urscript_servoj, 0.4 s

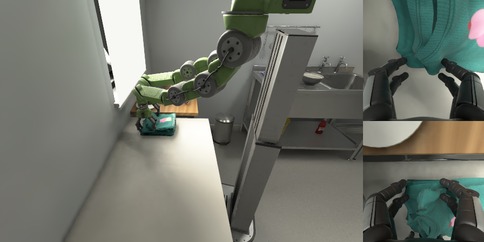R joints -2 36 19 23 149 99 -44, 615 -188 61, -7 -2 -100, -96 -27 7, 67, tips 18 -42 147, 18 41 146, -18 45 146, -18 -41 146. L joints -22 33 15 36 35 -104 70, 565 -12 62, -7 -2 -100, -96 -27 7, 69, tips 18 44 147, 18 -42 147, -18 -41 147, -18 42 147. Torso joints 827. Base. Camera 97 839 711, 23 -82 -53, -96 -27 1
servoj([-0.0265, 0.6335, 0.3283, 0.4050, 2.5981, 1.7238, -0.7681]) # right
rq_move(120) # right
set_thumb([0.018, -0.042, 0.147]) # right
set_index([0.018, 0.041, 0.146]) # right
set_middle([-0.018, 0.045, 0.146]) # right
set_ring([-0.018, -0.041, 0.146]) # right
servoj([-0.3866, 0.5781, 0.2539, 0.6217, 0.6186, -1.8221, 1.2270]) # left
rq_move(115) # left
set_thumb([0.018, 0.044, 0.147]) # left
set_index([0.018, -0.042, 0.147]) # left
set_middle([-0.018, -0.041, 0.147]) # left
set_ring([-0.018, 0.042, 0.147]) # left
set_torso([0.827])
set_base([0.000, 0.000, 0.0000])

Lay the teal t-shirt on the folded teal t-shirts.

servoj([-0.0254, 0.6393, 0.3196, 0.4032, 2.6016, 1.7153, -0.7649]) # right
set_middle([-0.018, 0.041, 0.147]) # right
servoj([-0.3975, 0.5172, 0.3141, 0.6764, 0.6191, -1.8666, 1.2621]) # left
rq_move(123) # left
set_thumb([0.019, 0.039, 0.147]) # left
set_middle([-0.018, -0.042, 0.147]) # left
set_base([0.000, 0.000, 0.0003])
